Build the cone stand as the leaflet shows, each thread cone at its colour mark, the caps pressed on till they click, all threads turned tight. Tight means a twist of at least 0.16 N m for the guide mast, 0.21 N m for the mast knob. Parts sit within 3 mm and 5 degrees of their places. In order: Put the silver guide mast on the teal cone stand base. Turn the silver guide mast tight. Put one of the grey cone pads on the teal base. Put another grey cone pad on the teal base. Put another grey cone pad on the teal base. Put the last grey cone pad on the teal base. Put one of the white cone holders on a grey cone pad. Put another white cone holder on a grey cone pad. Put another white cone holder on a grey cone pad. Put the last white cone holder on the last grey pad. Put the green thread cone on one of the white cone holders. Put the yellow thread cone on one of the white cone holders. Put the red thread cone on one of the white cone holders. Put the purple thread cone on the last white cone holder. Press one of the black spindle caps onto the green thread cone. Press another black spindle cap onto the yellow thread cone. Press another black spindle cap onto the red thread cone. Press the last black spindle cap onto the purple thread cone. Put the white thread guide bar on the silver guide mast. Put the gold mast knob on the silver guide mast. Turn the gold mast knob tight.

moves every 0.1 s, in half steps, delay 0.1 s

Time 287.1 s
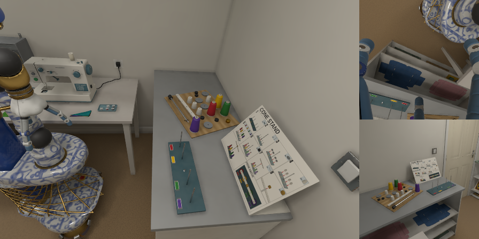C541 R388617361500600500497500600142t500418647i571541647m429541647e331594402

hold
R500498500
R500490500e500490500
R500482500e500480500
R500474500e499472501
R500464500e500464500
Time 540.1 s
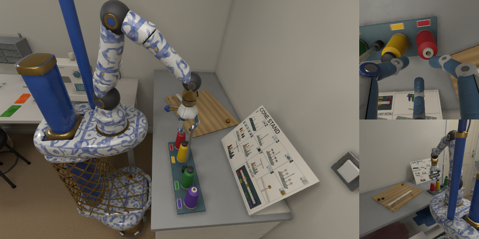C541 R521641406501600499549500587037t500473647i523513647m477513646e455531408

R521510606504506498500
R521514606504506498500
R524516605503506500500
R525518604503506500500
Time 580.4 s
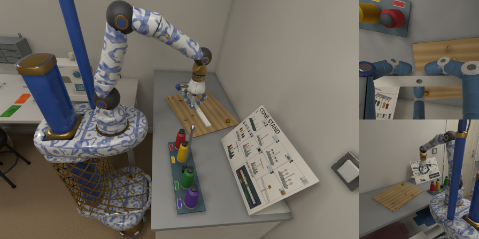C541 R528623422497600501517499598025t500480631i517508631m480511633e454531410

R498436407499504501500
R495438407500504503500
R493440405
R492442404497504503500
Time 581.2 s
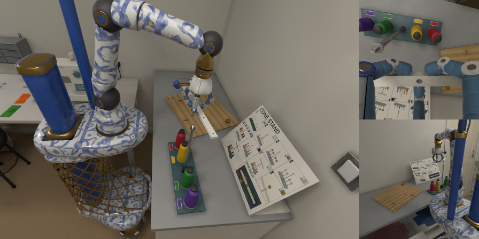C541 R523599381496600501523500597025t500480631i517508631m480511633e448530405

R482504411498502496500
R486522434498502496500
R493530463
R497524486
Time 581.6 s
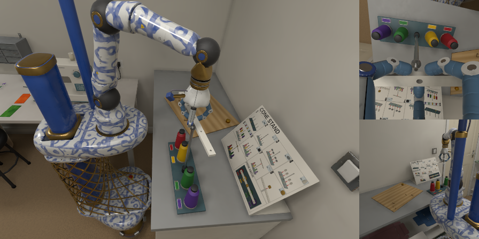C541 R520602367499600501524499597025t500480631i517508631m480511633e448530402

hold
hold
hold
hold
R501502501
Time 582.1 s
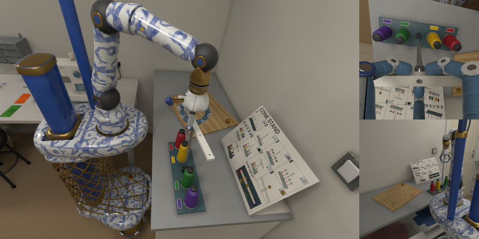C541 R520604366499600501524500597025t500480631i517508631m480511633e448530402

R504504501m510493493
R506506503
R506508503i494498497m510495495
R501510501
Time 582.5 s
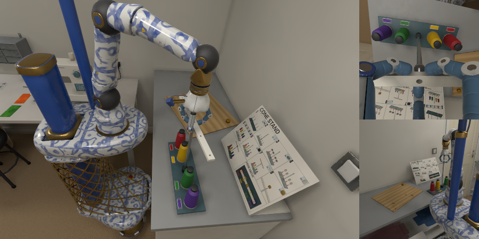C541 R521605367499600501524500597025t500480631i517508631m480511633e449530402

R500510500
R500508500
R501508501
R500506500
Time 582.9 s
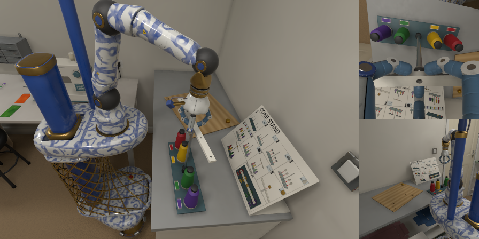C541 R521607367499600501524500597025t500480631i517507631m480511633e450531402

R500502500m509494495
hold
Ri494500497
hold
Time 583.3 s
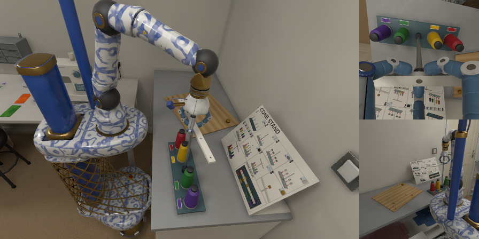C541 R521608367499600500524500597025t500480631i517507631m480511633e450531401

R500502500
R500506500
R499510499
R499510499
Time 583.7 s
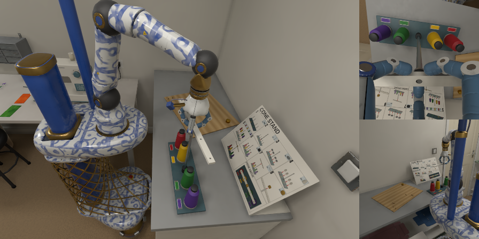C541 R521609367499600500524500597025t500480631i516507631m480511633e450531401

R500506500
R500502500
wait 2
Ri495500498
Rt500495505i502505506m502499503
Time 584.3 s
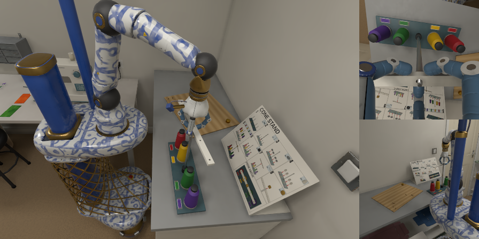C541 R521610367499600500524500597025t500480631i516507631m480511633e450531401

Rt500479515i521516517m483510515
Rt500458517i539525517m465520516
Rt500450509i548528508m457526509
Rt500462500m469519500
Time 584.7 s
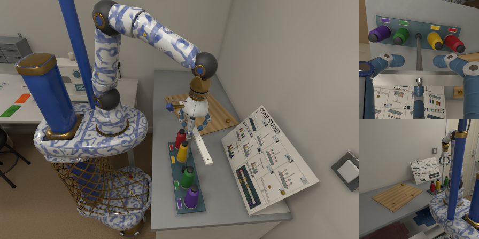C541 R521610367499600500524500597087t500448649i545526649m456525650e450531401

Rt500479497i518510497m483510497
Rm491505497
hold
R500494503t500507499i498498499m501499499
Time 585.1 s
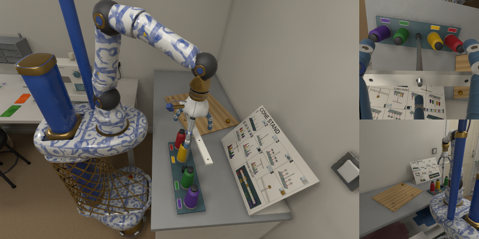C541 R521610367499600500524500597142t500418647i571541647m431540647e450531401

R505476510500502500500t500514500i492495500m508496500
R510456521500504500500t500513500i491495500m510494500
R521448539500506500500t500509500i491495500m510494500
R530454553500508500500t500506500i491495500m509495500
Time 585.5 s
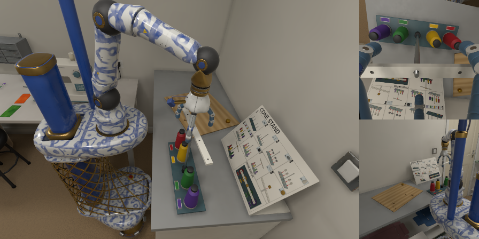C541 R522603370499600500526500597124t500432647i562536647m439535647e449530403

R538470561500510500500t500504500i491495500m510495500
R546486562500512500500t500504500i491495500m510495500
R548502565500514500500t500505500i491495500m510494500
R550514564501516499500t500507500i491495500m510494500
